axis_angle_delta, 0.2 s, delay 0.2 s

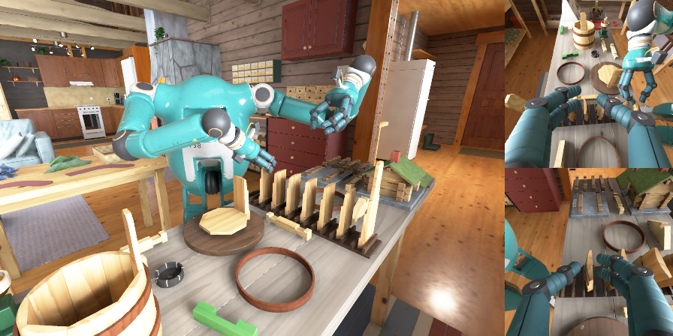R 355 185 141, -45 61 -65, 80 60 0, 22, tips 0 -20 145, 12 19 146, -12 19 146. L 457 317 278, 39 -67 -64, -87 -50 -1, 22, tips 0 20 145, 12 -19 147, -12 -19 147. Base. Camera 1045 46 364, -94 14 -31, 15 99 -1

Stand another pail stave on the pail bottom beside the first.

right position: -0.6 0.9 -2.0; rotation: -0.54 -0.33 -0.78 0.1; gripper: 1.2; thumb: 0.0 0.7 0.0; index: 0.0 -0.5 0.0; middle: 0.0 -0.5 0.0
left position: 0.0 0.0 0.0; rotation: -0.46 -0.71 -0.54 0.2; gripper: 2.3; thumb: 0.0 0.0 0.1; index: 0.0 0.0 0.0; middle: 0.0 0.0 0.0
base: 0.0 0.0 0.0
